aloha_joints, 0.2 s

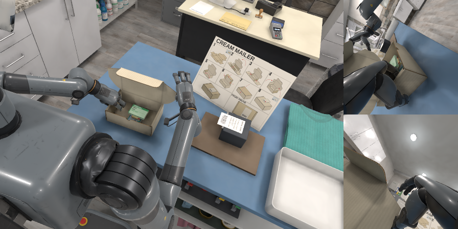R joints -2 15 1 108 88 -26 -67, 625 -191 1057, 77 40 -49, 44 22 87, 71, tips 13 2 123, 27 90 125, 6 90 124, -16 90 121. L joints 33 51 -63 106 59 -32 -40, 531 63 899, 38 -5 -93, -3 100 -7, 35, tips 17 -21 124, 26 -72 125, 6 -72 125, -13 -39 66. Torso joints 787. Base. Camera -105 -315 1767, 62 10 -78, 31 -94 12
[0.582, 0.887, -1.102, 1.846, 1.035, -0.551, -0.691, 0.36, 0.017, -0.021, 0.124, 0.026, -0.072, 0.125, 0.006, -0.072, 0.125, -0.013, -0.039, 0.066, -0.036, 0.255, 0.025, 1.892, 1.534, -0.445, -1.171, 0.74, 0.013, 0.002, 0.123, 0.027, 0.090, 0.125, 0.006, 0.090, 0.124, -0.016, 0.090, 0.121, 0.787, 0.000, 0.000, 0.000]

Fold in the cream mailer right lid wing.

[0.600, 0.862, -1.123, 1.796, 1.088, -0.558, -0.724, 0.36, 0.017, -0.021, 0.123, 0.025, -0.072, 0.125, 0.006, -0.072, 0.125, -0.013, -0.042, 0.076, -0.082, 0.240, -0.012, 1.945, 1.489, -0.420, -1.140, 0.73, 0.017, 0.004, 0.124, 0.027, 0.090, 0.125, 0.006, 0.090, 0.124, -0.016, 0.091, 0.121, 0.786, 0.000, 0.000, 0.000]
